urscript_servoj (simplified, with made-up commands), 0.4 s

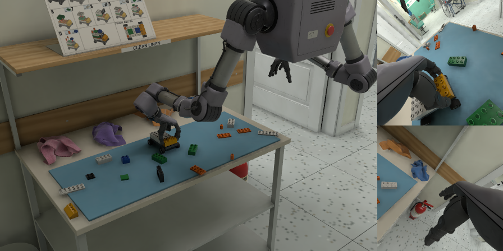R joints -26 19 140 9 -75 14, 330 -310 237, 0 0 -100, 100 0 0, 96, tips 15 -12 123, 26 105 124, 5 106 125, -16 106 122, -40 102 103. L joints 8 18 82 55 -92 -92, 405 299 65, 1 1 -100, 1 100 1, 57, tips 15 -11 124, 24 -83 125, 5 -83 125, -12 -43 56, -27 -36 54. Torso joints 603. Base. Camera -948 1187 935, 72 -53 -44, -60 -80 -1
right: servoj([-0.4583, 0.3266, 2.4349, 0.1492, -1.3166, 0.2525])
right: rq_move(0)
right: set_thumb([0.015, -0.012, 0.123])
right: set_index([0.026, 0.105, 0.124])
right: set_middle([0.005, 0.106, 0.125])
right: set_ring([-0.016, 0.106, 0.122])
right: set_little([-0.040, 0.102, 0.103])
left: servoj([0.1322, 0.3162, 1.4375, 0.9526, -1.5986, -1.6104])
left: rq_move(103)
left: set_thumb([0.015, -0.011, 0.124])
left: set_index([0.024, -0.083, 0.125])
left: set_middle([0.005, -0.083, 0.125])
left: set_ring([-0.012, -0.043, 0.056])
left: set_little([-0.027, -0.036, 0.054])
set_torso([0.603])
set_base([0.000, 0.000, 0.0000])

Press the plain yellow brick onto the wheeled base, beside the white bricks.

right: servoj([-0.4584, 0.3276, 2.4354, 0.1495, -1.3168, 0.2532])
left: servoj([0.1270, 0.3175, 1.4516, 0.9515, -1.6036, -1.6006])
left: rq_move(142)
left: set_thumb([0.019, -0.049, 0.115])
left: set_index([0.022, -0.063, 0.123])
left: set_middle([0.005, -0.064, 0.120])
left: set_ring([-0.012, -0.042, 0.056])
